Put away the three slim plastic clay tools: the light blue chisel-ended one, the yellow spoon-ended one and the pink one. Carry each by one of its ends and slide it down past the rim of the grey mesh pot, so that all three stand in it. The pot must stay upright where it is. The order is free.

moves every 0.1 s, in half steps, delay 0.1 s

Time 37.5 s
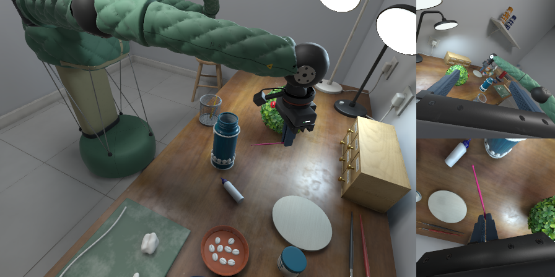C541 R559596360513599502484500599005e432531404 L523531509536507407414463464110e502590668

R493422586516486467500e433462447
R486432597522486462500e420476442
R476440603523484459500e415496436
R467448606524484458500e412510436
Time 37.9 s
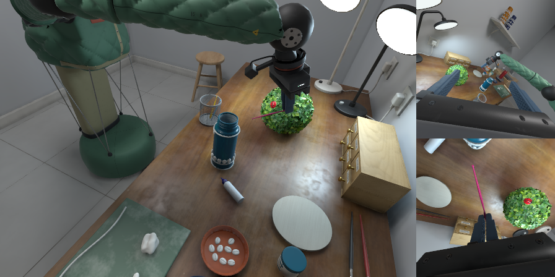C541 R558580377533593513475495597005e414519391 L523531509536507407414463464110e502590668

R456458602523482459500e412526439
R448464599523482459500e413538443
R437472595523484459500e414554445
R427480593523484456500e410568446
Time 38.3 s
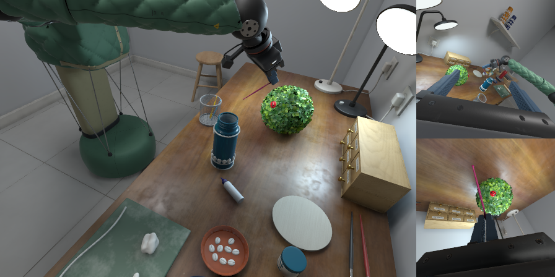C541 R550571399556577531462490592005e392521377 L523531509536507407414463464110e502590668

R421490582521482458500e411584450
R415500576523482459500e417600456
R416508562521484463500e427608465
R418518553519486464500e431614473
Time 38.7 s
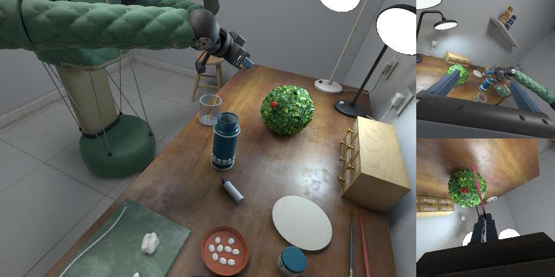C541 R534568417571551549448491585005e370534366 L523530509536507407414463464110e502590668

R429522541518488469500
R441530530515490474500
R450534525512490477500
R462534520510492481500
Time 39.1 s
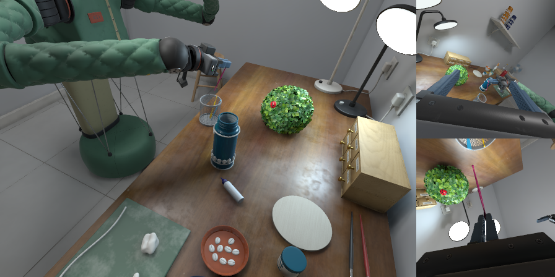C541 R519573426575528560439494579005e355555362 L523531509536507407414463464110e502590668

R478534517507496486500e492584507
R494524511e507558508
hold
hold
